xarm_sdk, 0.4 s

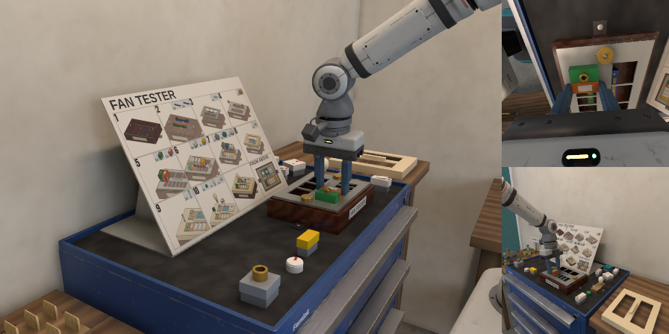R 452 40 71, 1 -12 -99, 100 9 0, 44. Camera 48 828 389, 59 -75 -30, -78 -62 1
arm.set_servo_cartesian([452.3, 40.5, 70.7, 179.8, 6.9, 95.2])
arm.set_gripper_position(339)

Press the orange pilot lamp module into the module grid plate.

arm.set_servo_cartesian([453.5, 40.4, 71.7, 179.7, 6.9, 95.2])
arm.set_gripper_position(416)
